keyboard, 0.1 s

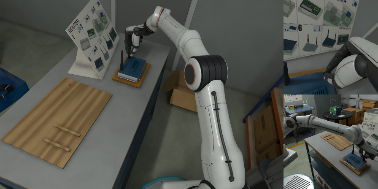R 0 637 887, -13 99 -8, -57 -1 82, 2, tips 21 47 177, 23 79 178, 9 63 99, -14 59 89, -31 59 80. Camera 726, 8 74 67, 99 -11 0

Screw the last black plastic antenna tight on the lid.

> z6 thumb -2 0 1
